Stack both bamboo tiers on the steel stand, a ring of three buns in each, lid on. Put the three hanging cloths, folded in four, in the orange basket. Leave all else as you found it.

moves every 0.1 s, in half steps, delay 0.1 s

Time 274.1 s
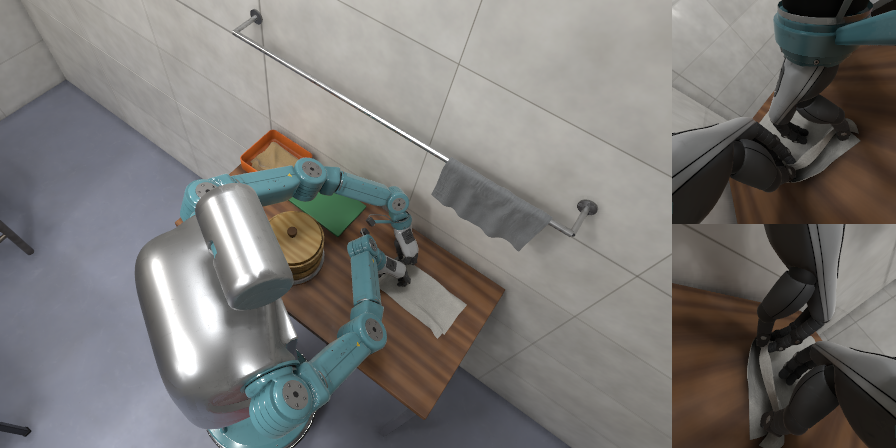C560 R566842395501600499598499482052t515513624i521580625m504581625e535776328 L575834409500600500444501583000t515457623i522445625m504445624e498761432

hold
R500506500500500500500t502498500
hold
hold
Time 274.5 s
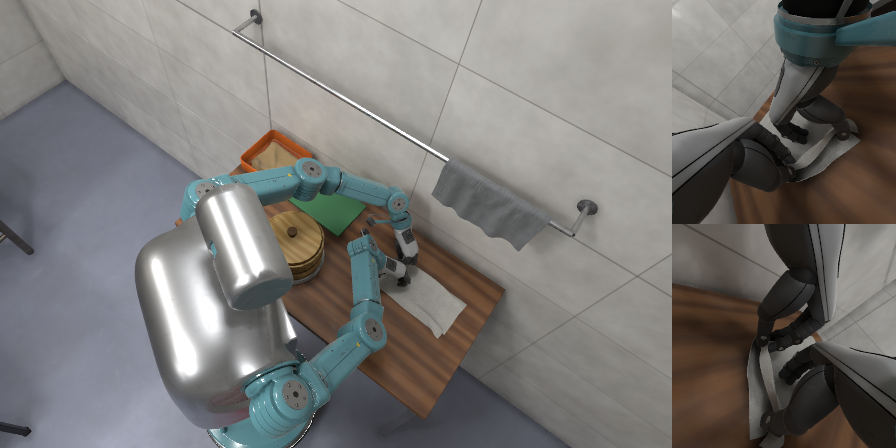C560 R566842395501600499598499482053t515512624i521580625m504580625e535776328 L575834409500600500444501583000t515457623i522445625m504445624e498761432

R498506500500500500500
R500508500t500503500i500498500m500499500
Rt500509500i500494500m500497500
R502506498t501516498i500490499m500495499
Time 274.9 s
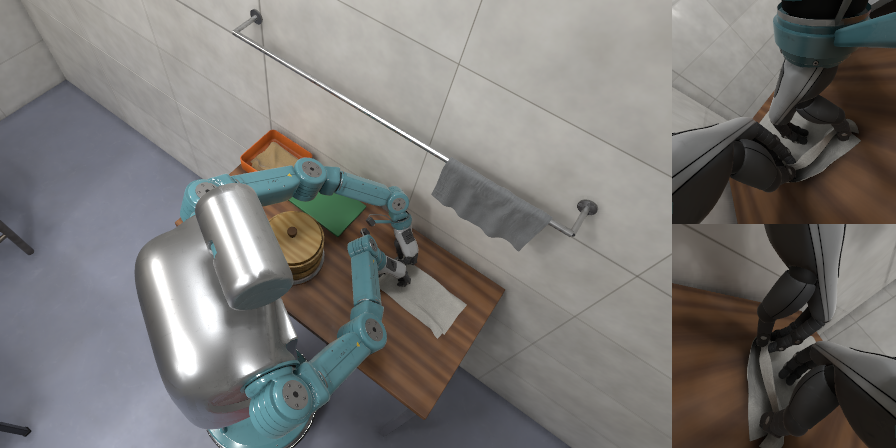C560 R566842395501600500598499482051t515513624i521579625m504580625e535776328 L575834409501600500444501583000t515457623i522445625m504445624e498761432

Rt501521497i499487498m500493499
R504506498t501519496i499488498m500493499
Rt500509499i500493499m500494500
R502504500t500501500i500497500m500497500
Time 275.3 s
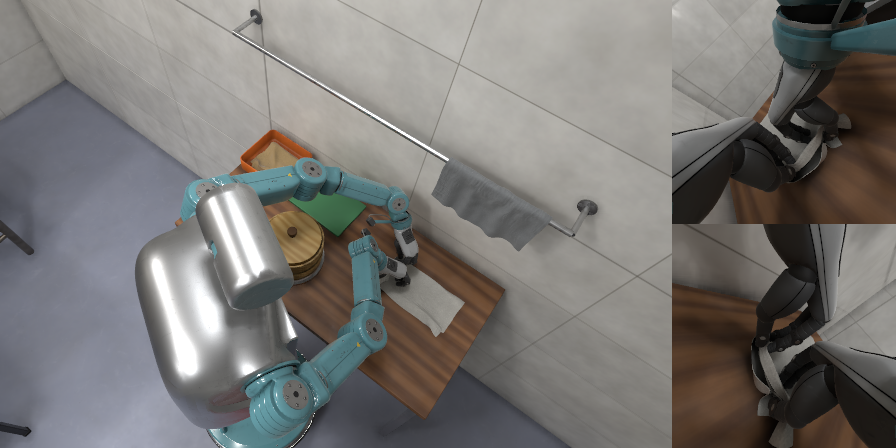C560 R567842395501600499598499482019t516534621i521565623m504571624e535776328 L575834410500600500444501583000t515457623i522445625m504445624e498761432

R502506500t500493502i500503501m500501501
R502506500t499488503i500507502
R502506498t499488503i501508502m500503502
R504508498t499490502m500501501
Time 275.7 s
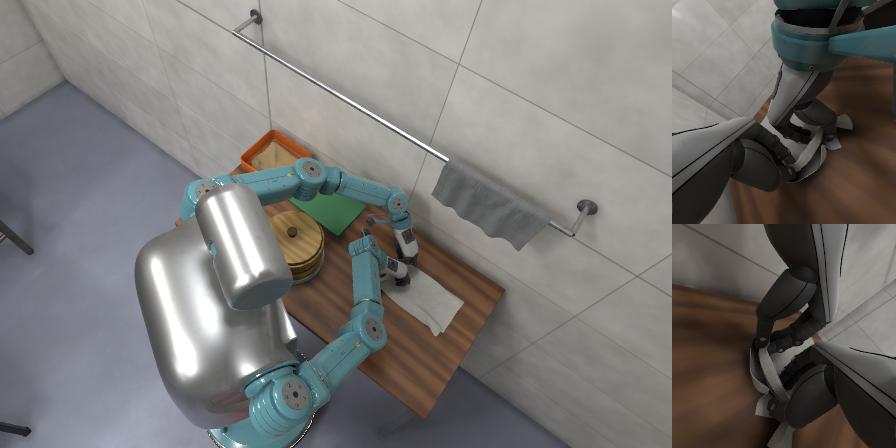C560 R567842395501600500598499482028t515528623i521569625m504572625e535776328 L575834410501600500444501583000t515457623i522445625m504445624e498761432

Rt500491502i501504501m500500501
R502510498i500501501m500499501
R502508496t500493501m500499501
Rt500494501
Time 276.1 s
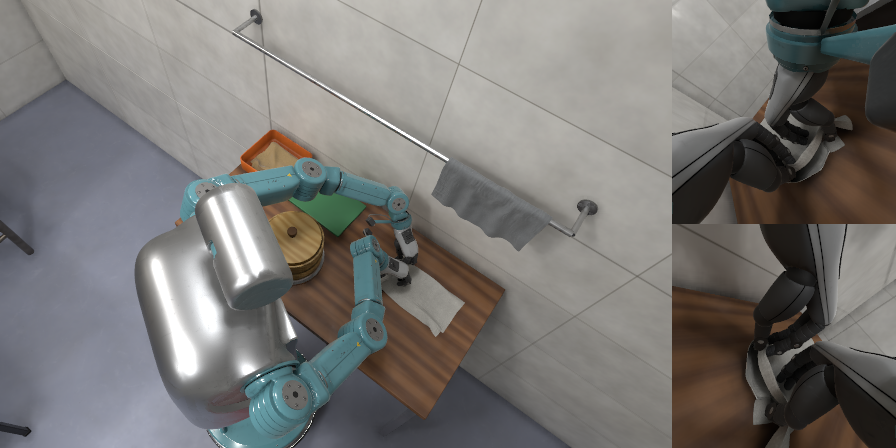C560 R568841395501600500598499482033t515522624i521571626m504570626e535776328 L575834410500600500444501583000t515457623i522445625m504445624e498761432

Rm500499500
hold
hold
Rt500502500i500497500m500498500
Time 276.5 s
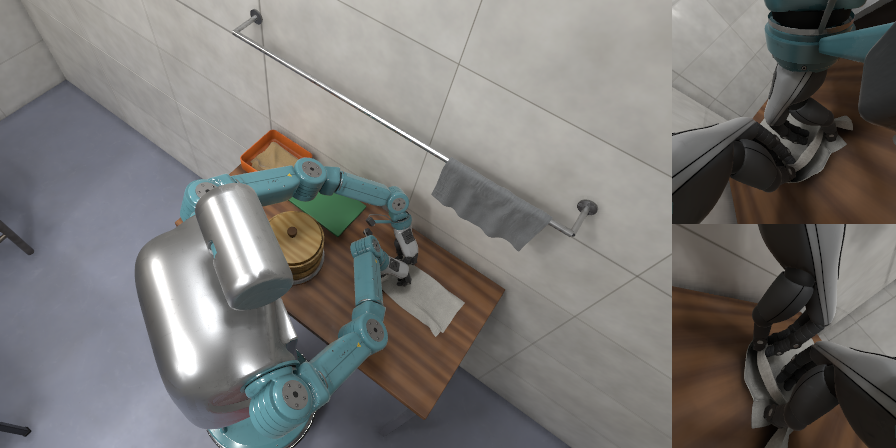C560 R568841395501600500598499482034t515522625i521571626m504570626e535776328 L575834409500600500444501583000t515457623i522445625m504445624e498761432

R500508498t501509498i500493498m500496499
R502508496t501516496i500489497m500494498
Rt502521495i499487497m500493498
R504506496t501515496i499491498
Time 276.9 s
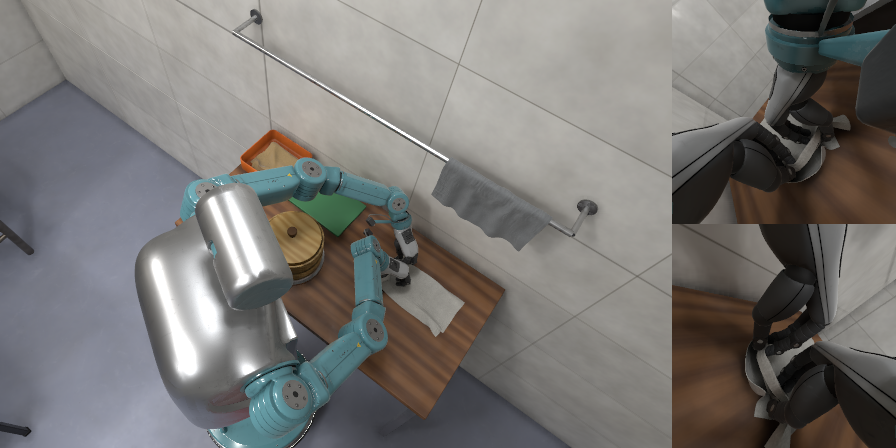C560 R568842394501600500598499482012t516535622i521561623m504564624e535776328 L575834410500600500444501583000t515457623i522445625m504445624e498761432

R502506498t501509497i500493498m500496499
R502506498t500505499i500495499m500496500
R502506498
R502506498t500505499i500495499m500497500
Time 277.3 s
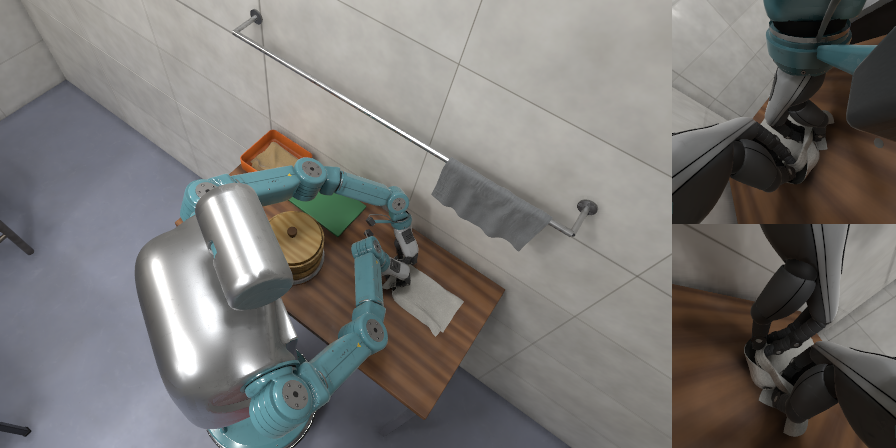C560 R569842394501600500598499482001t517541620i521556623m504559623e535776328 L575834410501600500444501583000t515457623i522445625m504445624e498761432

R502508498m500497500
R504508498t500506499i500495499
Rt500505499
R504506496t500508497i499493498m500497499
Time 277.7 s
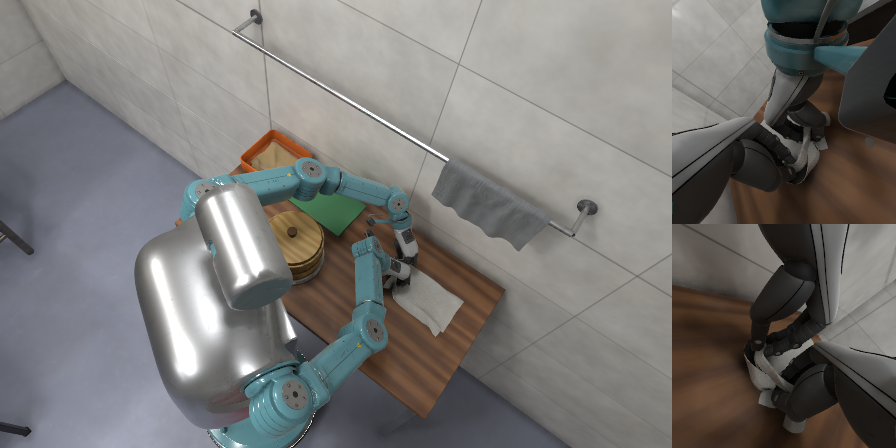C560 R569842394501600500598499483000t517541621i521555623m504557623e536776328 L575834410501600500444501583000t515457623i522445625m504445624e498761432

Rt500508497
Rt500510497i500492498
R502508498m500497500
Ri500492497
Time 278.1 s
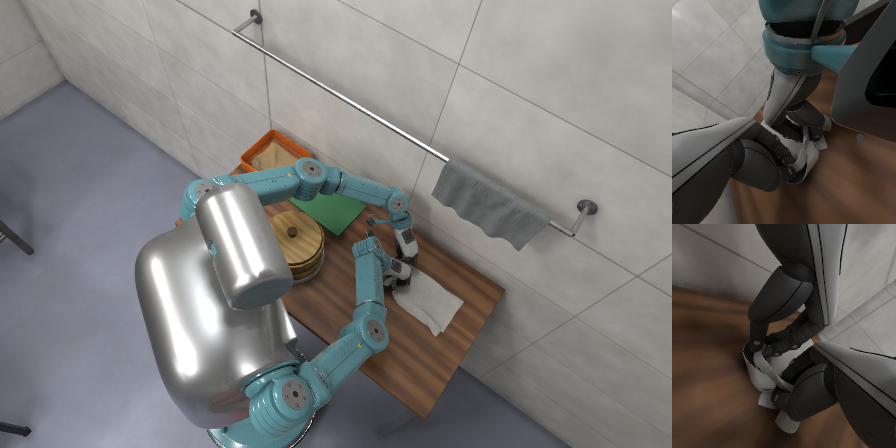C560 R570842394501600500598499482000t517541622i521555624m504556624e536776328 L575834409501600500444501583000t515457623i522445625m504445624e498761432

Rt500511496i499491497m501496499
R500508498t500512496
hold
Ri500490496
R500508496t501513495m500496498
hold
Rt500513495
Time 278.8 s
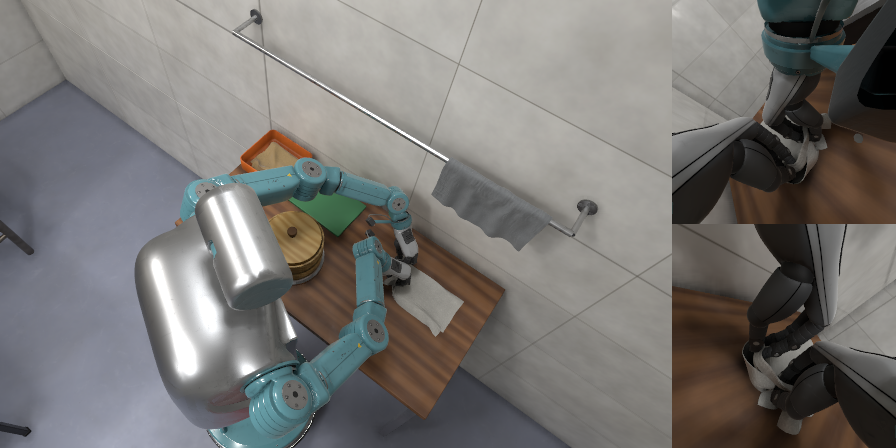C560 R570842394501600500598499482000t517541622i522555624m505555624e536776327 L575834410500600500444501583000t515457623i522445625m504445624e498761432

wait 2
R500502498 L500496500
R498496498 L500494500
R496488498e514490495 L502490500
R494480498500498500500e520486493 L500486500
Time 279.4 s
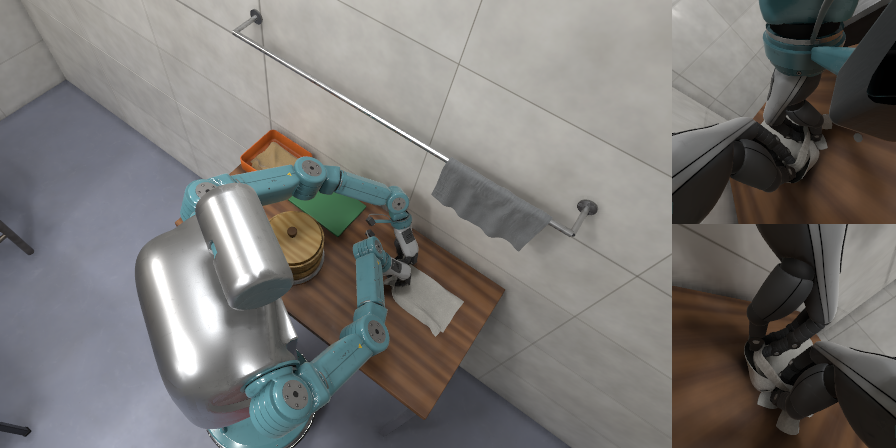C560 R569841394501600500598499482000t517541622i522555624m505555624e537775327 L575834410500600500444501583000t515457623i522445625m504445624e498761433

R492476496500494500500m500495499e519490489 L500486500
R492478498500494498500e513494489 L500488500
R492480498498494498500 L502488498
R494482500498494498500i498489496 L502490500
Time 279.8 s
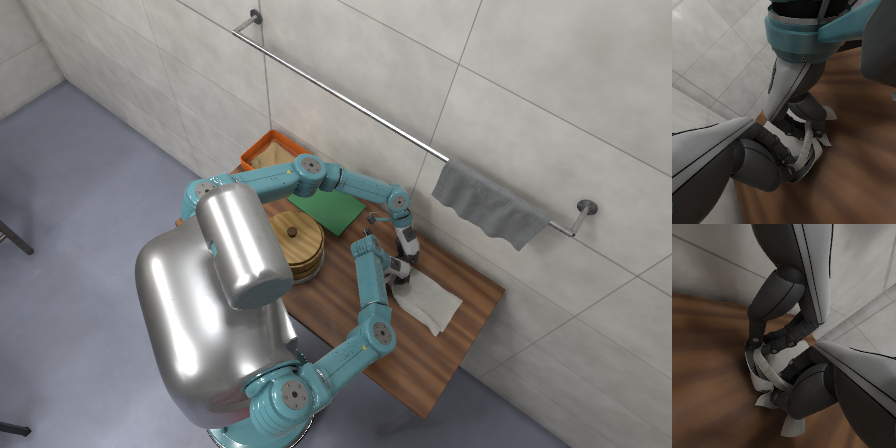C560 R568836393502600500599498486000t517541622i522555624m504555625e540773325 L575831409500600500444501583000t515457623i522445625m504445624e498759434

R496486500500494498500t500514495 L502492500
R496490500 L500494500
R498494500m500495498
Ri500488495 L500500500
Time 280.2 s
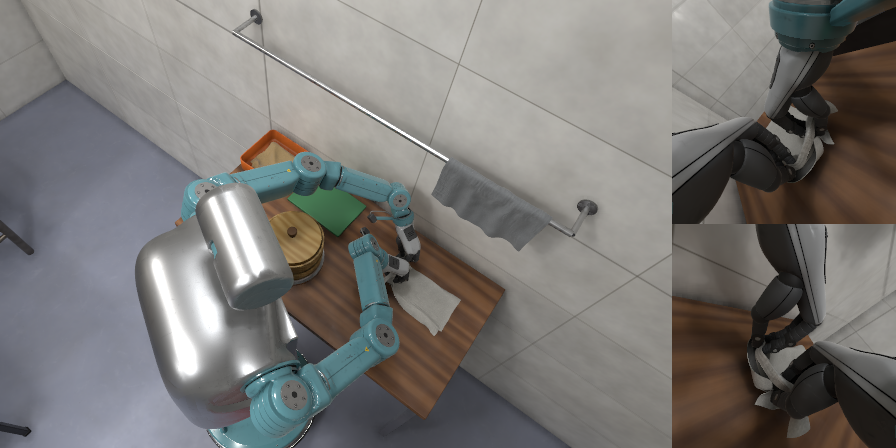C560 R567834393503600499599497489000t516541623i520555625m504555625e542773324 L576829409500600500444501583000t515457623i522445625m504445624e498758435

Rt501515494
hold
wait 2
R502488498500494498500 L500488498498496498500
R504476494500490494500 L500474496494490494500
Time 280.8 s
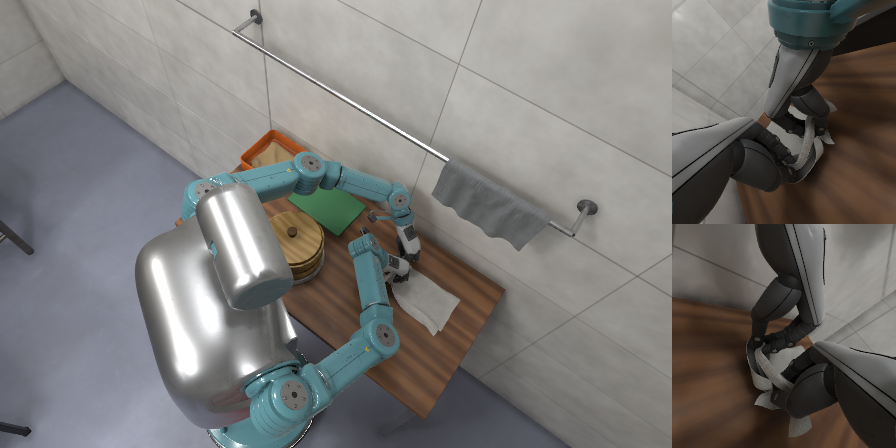C560 R567833393503600499599497490000t517541623i521555625m504554625e542773323 L576829409501600499444501583000t515457623i522445625m504445624e497758435

R507462488499486490500 L498460496492484493500
R507454486499482488500 L496454496489482491500
R507448488501480488500 L496448496489480491500
R505450490501480488500e532476470 L494448496489480491500e469468542
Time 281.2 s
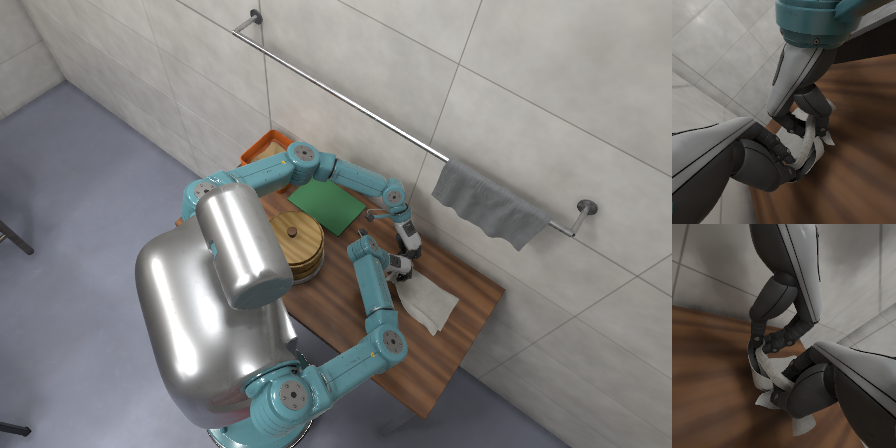C560 R569825391511599500599489501000t517541623i521555625m504554625e548770317 L576820408507600494435509576000t515457623i522445625m504445624e491754444

R504450492499480488500 L494448496489480491500
R502450492499480488500 L494448496489480491500
R500450496501480488500 L492450494491480491500
R500450498503480490500 L492450496491478491500
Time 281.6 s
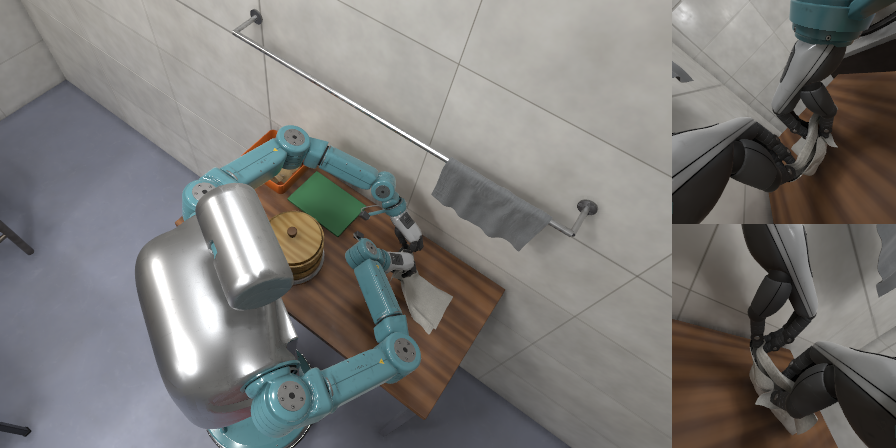C560 R570814389519598503597480516000t517541623i521555625m504554625e554765312 L575809407515598488426519564000t515457623i522445625m504445624e485747452

R498450500503480490500 L488450499493478490500
R498452500503480490500 L484450501493478490500e475440524
R496452500503480490500e519472481 L482452501493478490500i498512495
R496452500505480490500e519470481 L478452501493480490500
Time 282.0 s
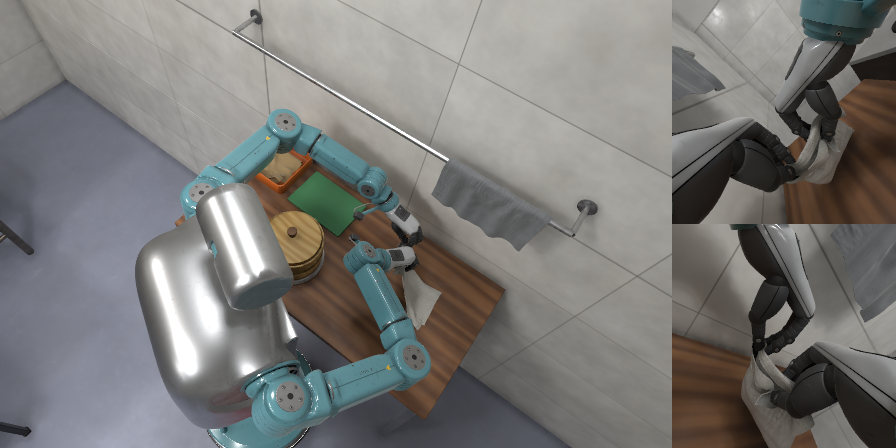C560 R569803389526596509592472529000t517541623i521555625m504554625e558760307 L572798407525596487418528550000t515456623i522445625m504445624e479735457

R494452500503480490500 L476452501493480490500
R494452500503480490500 L476452505493478490500
R494450502505480490500 L478450507493476490500
R494452502505480490500 L480450505493476490500
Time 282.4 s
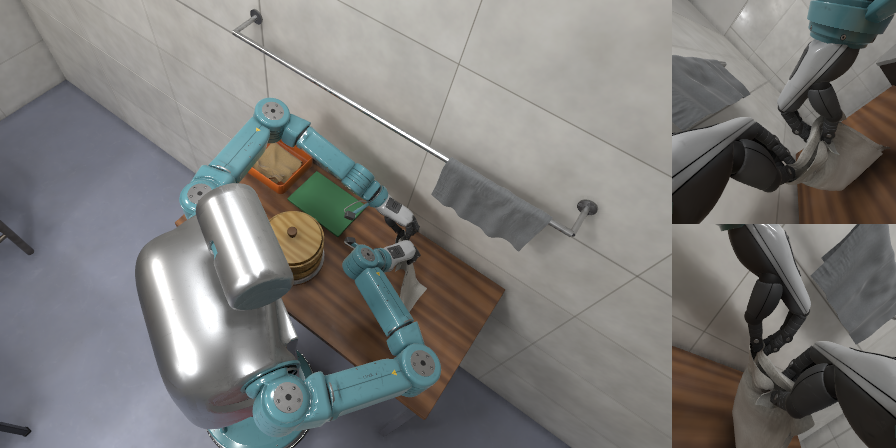C560 R568793390532593516584464542000t517541623i521555625m504554625e561755303 L567788408534593487414536536000t514456623i521445625m504445624e470738461

R496450502505480490500 L480448503495478490500
R496448504506478492500e513468477 L478448505497478490500
R492448506506476494500e513466475 L476448505499476490500
R490448507506478494500e511470477 L476450503499476490500
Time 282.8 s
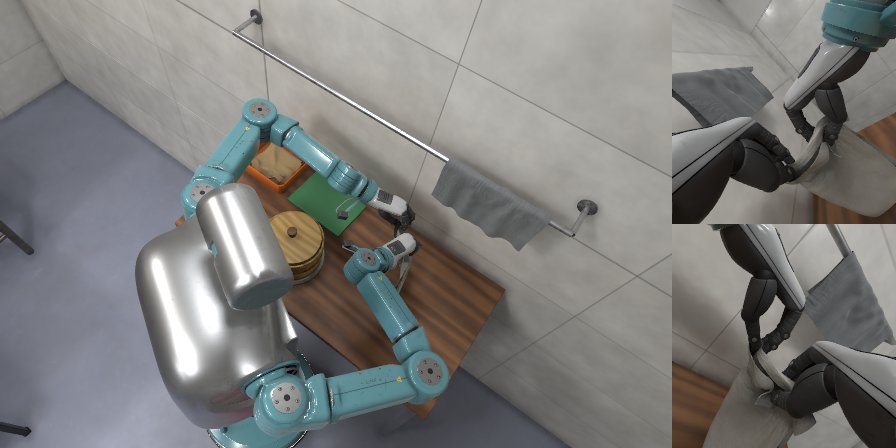C560 R567782391535590525574457552000t517541623i521555625m504554625e564749298 L563776409542590491412543520000t514456623i521445625m504445624e464740464

R490448507506478494500e509474477 L476448503499478490500
R491450509506476494500e509476475 L474448504499478490500
R491452509506478494500e507478480 L476450503500478492500
R491456509506482496500e505480486 L478456503500482494500
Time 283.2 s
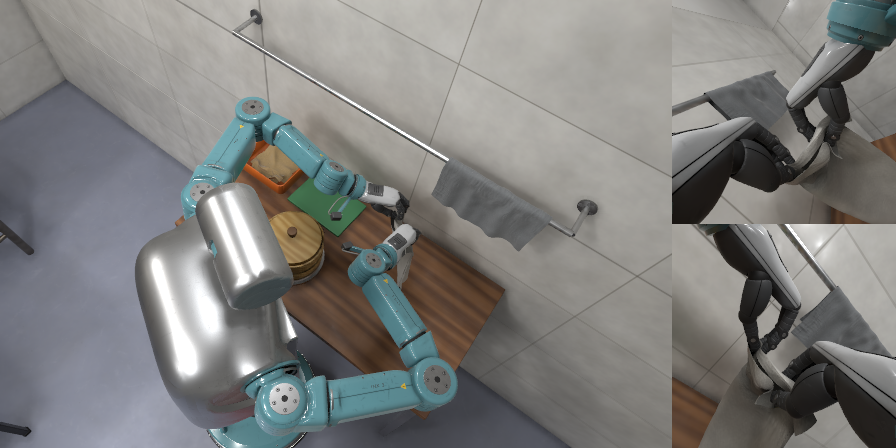C560 R565771393534587535562451562000t517541623i521555625m504554625e566744294 L558765410550587498413550505000t514456623i521445625m504445624e461739464

R492466506504486496500e503484488 L482466503500486494500
R494476504504490496500e502488492 L486478503500490496500
R496488504 L494488500500494498500
hold
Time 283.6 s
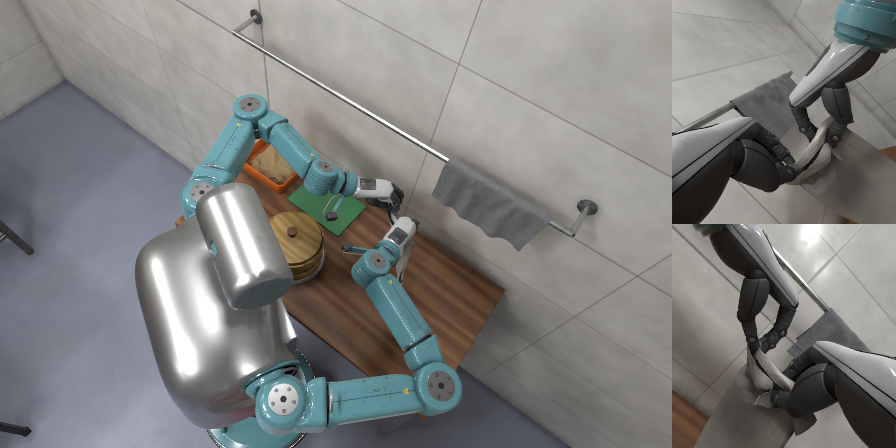C560 R564764394533585541554447566000t517541623i521555625m504554625e566741292 L555758411553585503415553496000t514456623i521445625m504445624e461737464

hold
R500500500 L500500500
R500500500500498500500
hold
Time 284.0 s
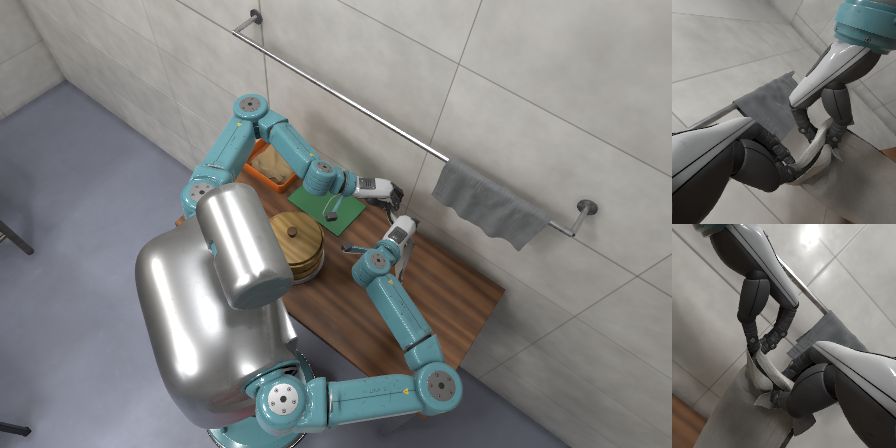C560 R564764395533585541554447566000t517541623i521555625m504554625e566741292 L555758411553585503415553496000t514456623i521445625m504445624e461737464

hold
hold
hold
hold
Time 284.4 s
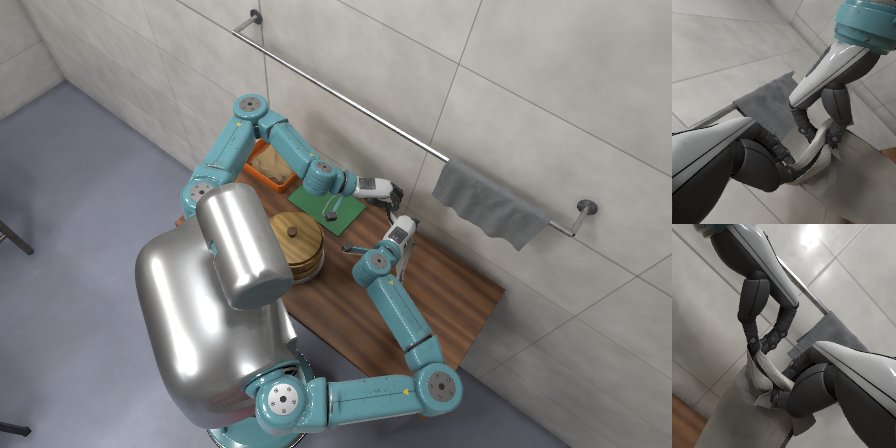C560 R564764395533585541553447566000t517541623i521555625m504554625e566741292 L555758411553585503415553496000t514456623i521445625m504445624e461737464

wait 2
B500501501
B499506505
B496516514
B493527524
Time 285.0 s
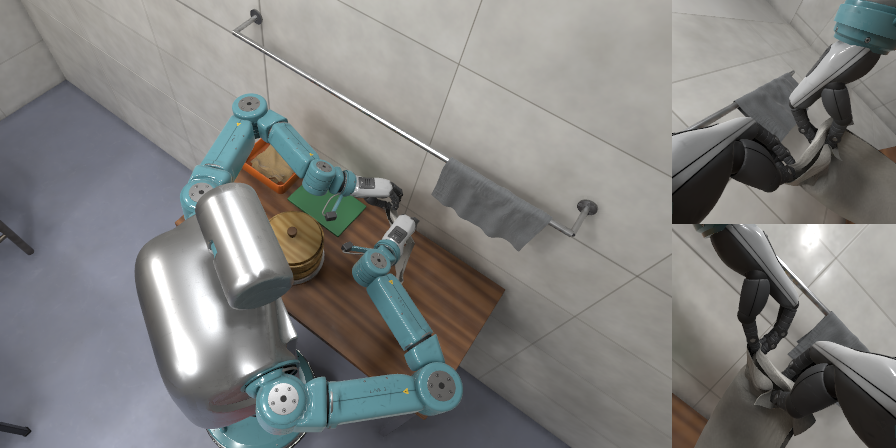C560 R562764397532585541553447567000t517541623i521555625m504554625e565741296 L553758413553585504415553495000t514456623i521445625m504445624e457737467

B490537534
B488546542
B486553548
B485557552
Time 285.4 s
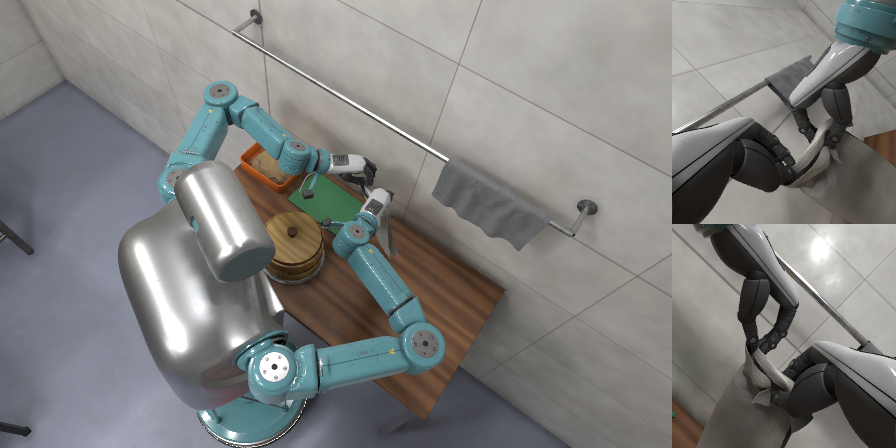C560 R542764423527585545545447572000t517541623i521555625m504554625e555741326 L531758437552585510416553485000t514456623i521445625m504445624e426737482

B484560555
R498498498 B483561556
B483560554
B484557551
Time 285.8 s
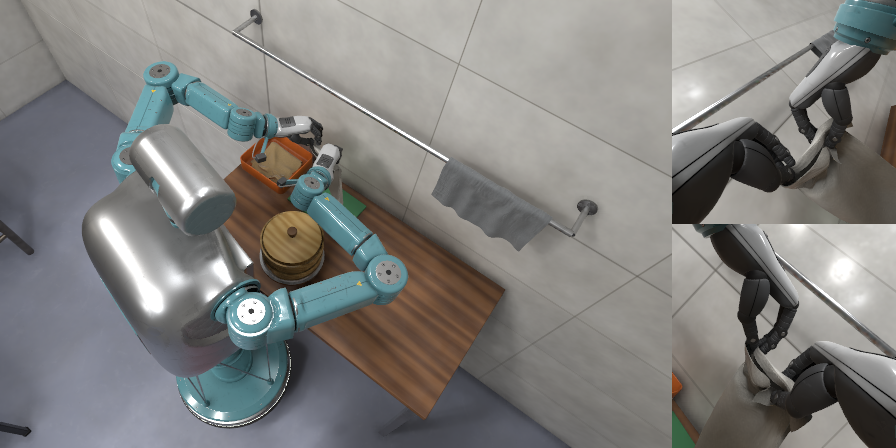C560 R501764461519585549530448580000t517541623i521555625m504554625e536741364 L488758474549585519421553470000t514456623i521445625m504445624e382737495

B486551547
B488544541
B491536533
B494526524
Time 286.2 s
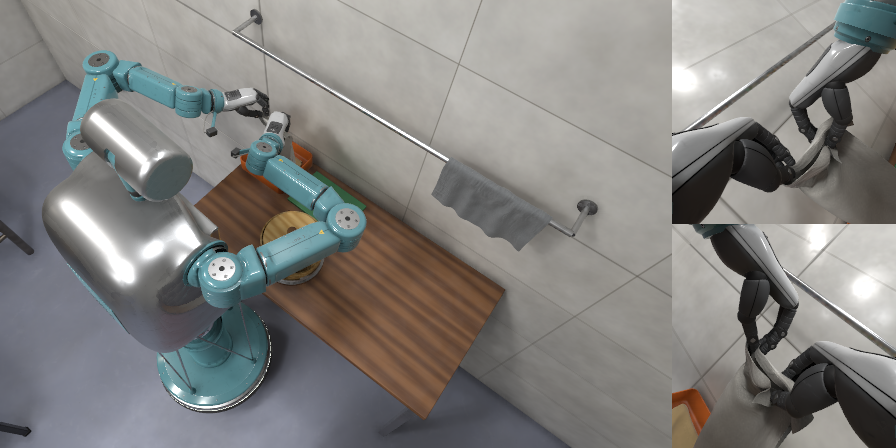C560 R472764480513585551520448583000t517541623i521555625m504554625e517741390 L457758491547585525425553461000t514456623i521445625m504445624e347737500

B496515514
hold
hold
hold
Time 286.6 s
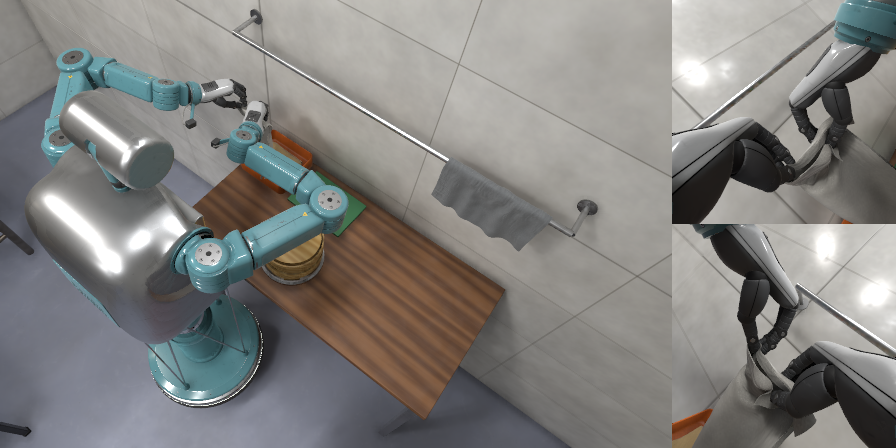C560 R463764485511585551517448583000t517541623i521555625m504554625e513741395 L448758495546585527426553458000t514456623i521445625m504445624e341737501

hold
hold
hold
hold
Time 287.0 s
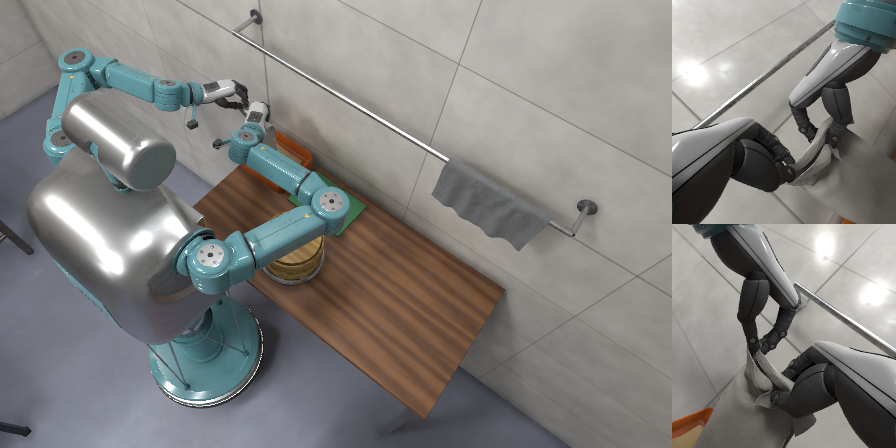C560 R464764485511585551517447583000t517541623i521555625m504554625e513741394 L449758495546585527426553458000t514456623i521445625m504445624e341737501

hold
hold
hold
hold
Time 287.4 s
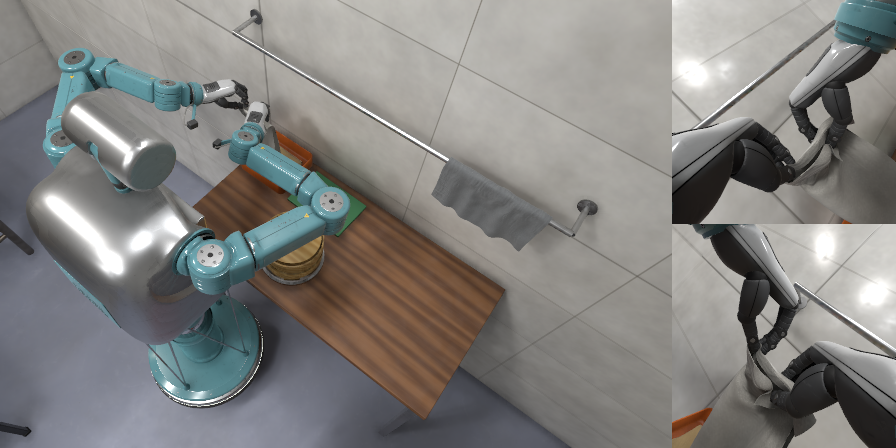C560 R464764485511585551518447583000t517541623i521555625m504554625e513741395 L449758495546585527426553458000t514456623i521445625m504445624e341737501

hold
hold
hold
hold
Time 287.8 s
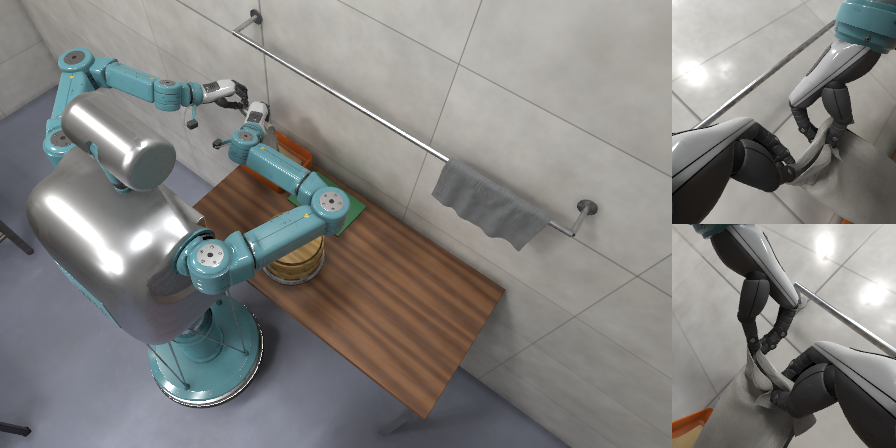C560 R464764485511585551518447583000t517541623i521555625m504554625e513741395 L449758495546585527426553458000t514456623i521445625m504445624e341737501

hold
hold
hold
hold
